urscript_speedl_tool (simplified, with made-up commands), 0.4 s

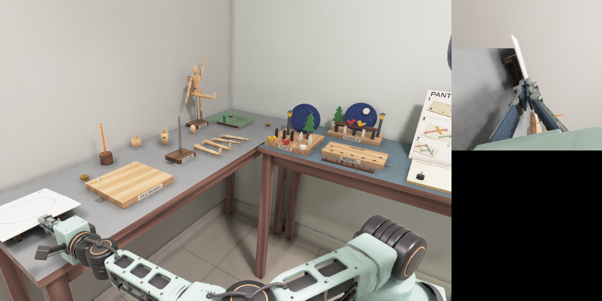R -494 505 657, -82 8 57, -6 -100 5, 1. Base. Camera 1438, 0 40 92, 100 -1 0

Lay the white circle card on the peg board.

speedl(in_tool([-0.032, 0.109, -0.020, -0.18, 0.00, 0.00]), a=5)
rq_move(255)
set_base([0.000, 0.000, 0.000])
